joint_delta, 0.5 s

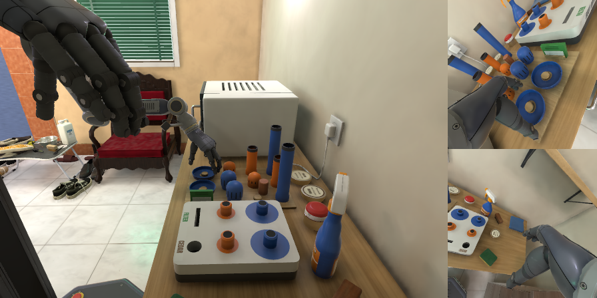R joints 85 104 -35 137 103 -110 81, 291 -269 413, 0 0 -100, 90 -44 0, 96, tips 15 -12 123, 21 106 124, 4 106 125, -13 107 122, -28 104 102. L joints 79 39 -90 91 61 -59 -37, 463 242 48, 0 0 -100, -74 67 0, 96, tips 15 12 123, 24 -105 124, 6 -106 125, -10 -40 66, -21 -39 60. Torso joints 569. Base. Camera 384 -543 488, 18 89 -43, 98 -20 0

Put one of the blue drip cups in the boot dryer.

R499500499500499500500500t500500500r500500500 L502481489472494522476473t500480502i499518501m500514500r500499499l500499499 B500500500
